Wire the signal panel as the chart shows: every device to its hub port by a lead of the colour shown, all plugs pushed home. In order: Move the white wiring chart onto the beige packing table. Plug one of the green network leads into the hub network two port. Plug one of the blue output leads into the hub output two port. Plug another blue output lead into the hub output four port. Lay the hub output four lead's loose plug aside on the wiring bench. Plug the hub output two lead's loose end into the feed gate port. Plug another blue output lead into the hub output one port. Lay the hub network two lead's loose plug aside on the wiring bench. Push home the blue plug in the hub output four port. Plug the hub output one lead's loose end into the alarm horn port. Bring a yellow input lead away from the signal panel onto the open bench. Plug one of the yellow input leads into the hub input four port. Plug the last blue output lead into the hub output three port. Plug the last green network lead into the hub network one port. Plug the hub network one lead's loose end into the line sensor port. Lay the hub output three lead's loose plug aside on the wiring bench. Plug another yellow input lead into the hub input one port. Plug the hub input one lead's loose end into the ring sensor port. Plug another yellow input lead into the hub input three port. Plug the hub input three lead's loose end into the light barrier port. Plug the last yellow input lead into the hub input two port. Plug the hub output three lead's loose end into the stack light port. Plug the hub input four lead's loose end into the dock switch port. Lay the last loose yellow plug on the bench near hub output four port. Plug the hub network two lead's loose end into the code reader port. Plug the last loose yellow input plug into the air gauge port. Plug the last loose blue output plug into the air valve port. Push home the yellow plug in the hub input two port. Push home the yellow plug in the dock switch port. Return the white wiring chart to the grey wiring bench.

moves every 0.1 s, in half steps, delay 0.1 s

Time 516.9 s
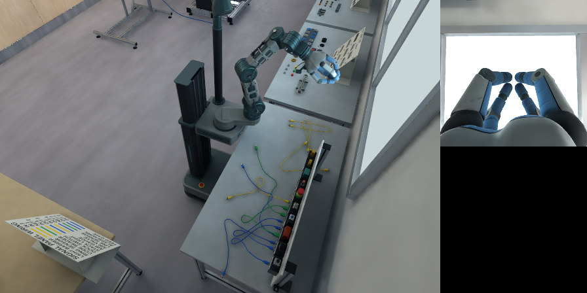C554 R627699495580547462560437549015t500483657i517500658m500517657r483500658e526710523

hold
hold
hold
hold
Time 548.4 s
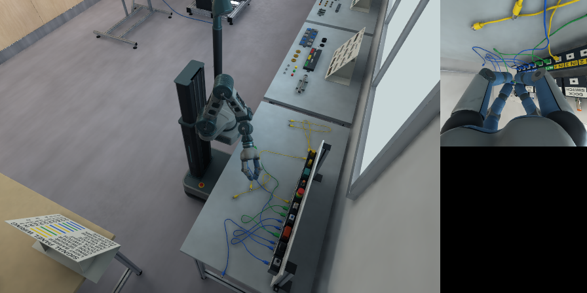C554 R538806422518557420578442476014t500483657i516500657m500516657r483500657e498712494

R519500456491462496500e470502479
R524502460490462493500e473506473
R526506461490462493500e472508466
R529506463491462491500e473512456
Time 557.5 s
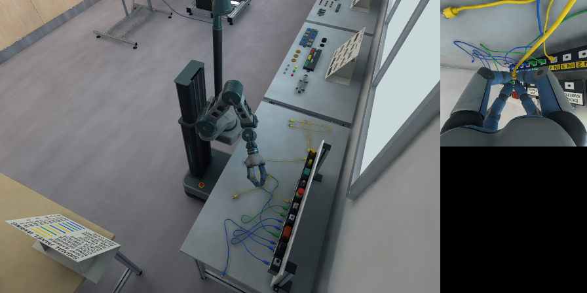C554 R547810416523552418579440485014t500481657i521500657m500514655r486500655e509717490

R520490468493464497500i492500497r502500499e455494474
R521494470494464495500m500498499e458494466
R520498472494464495500e459494460
R520502472492464494500e461502452
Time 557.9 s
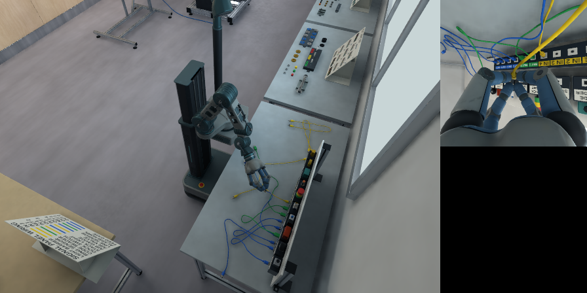C554 R552809409545547424578438508012t500482657i520500657m500512654r487500655e501717485

R522504473493464492500e458514440
R525506472493464492500e457526432
R530504470492464489500
R532508471492464489500
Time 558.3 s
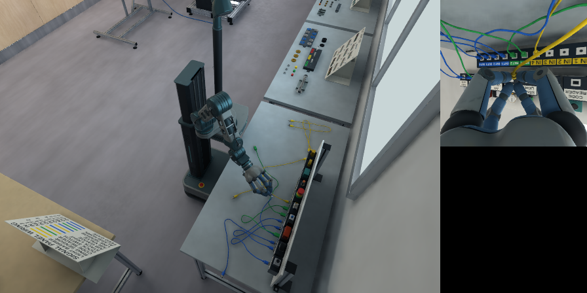C554 R557810404564541435571436530011t500482657i520500657m500512654r487500655e493719473

R534516472492464489500
R535524473493464488500
R539530475495466488500
R540536477495476491500
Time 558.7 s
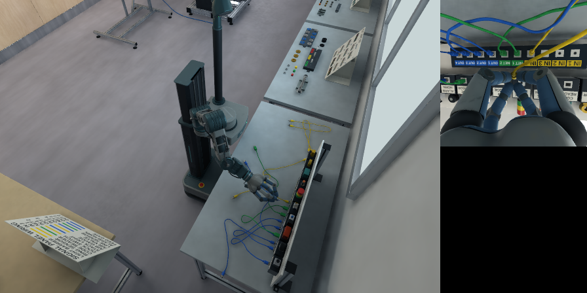C554 R565814398581532451556433549011t500482657i520500657m500512654r487500655e488733458

R540538482498486495500
R533534487
R522526491
R512514495t500503499i493501497m500500501
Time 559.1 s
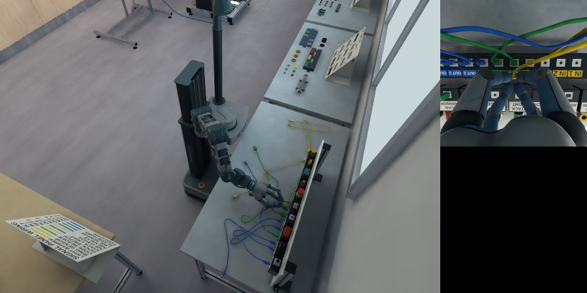C554 R573822394586529458550432555011t500482657i520500657m500512654r487500655e491745448

R505504498t500502499i495501498m500502501r498500501
Ri495501498
Ri495501498
Ri495501498
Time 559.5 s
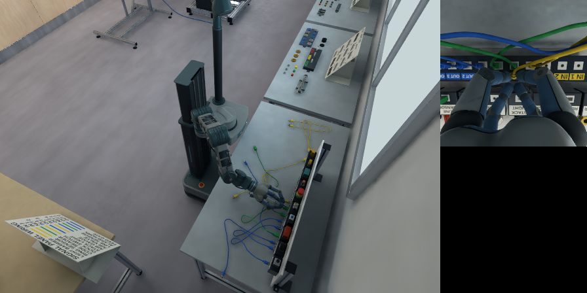C554 R574823394586529458550432555013t500481657i521500657m500514655r486500655e492747447

hold
R502502501
R505506498500502500500
R508508497t500502499i497500499
R506508496t500501500i499500500
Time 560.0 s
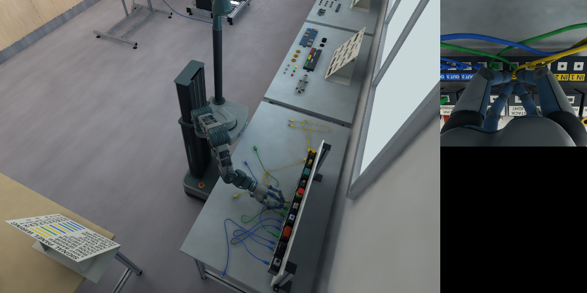C554 R574823394586529458550432554014t500481657i521500658m500514655r486500656e493747447

R504504497t500498500i502500500m500502500r498500500
R503502499t500497500i502500500m500503500r497500500
hold
R503504499
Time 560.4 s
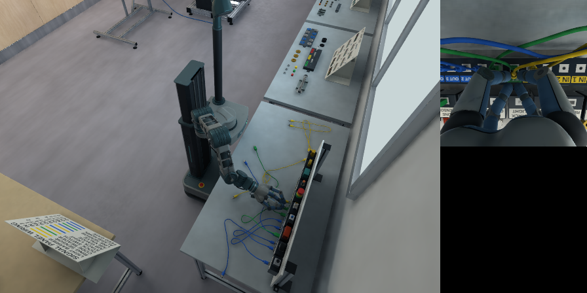C554 R575824393586529457550432554017t500480657i522500658m500515655r484500656e494748446

hold
Ri501500499
hold
hold
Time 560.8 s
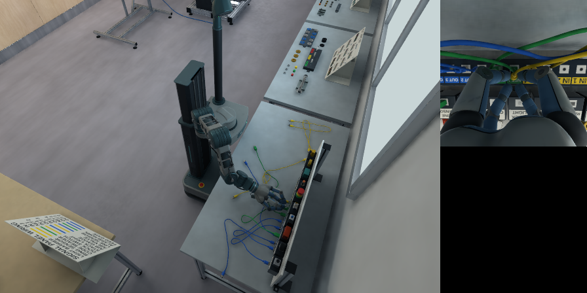C554 R576825393586529457550432554020t500478657i523500658m500517655r483500656e494749446

hold
Ri499500500
hold
hold
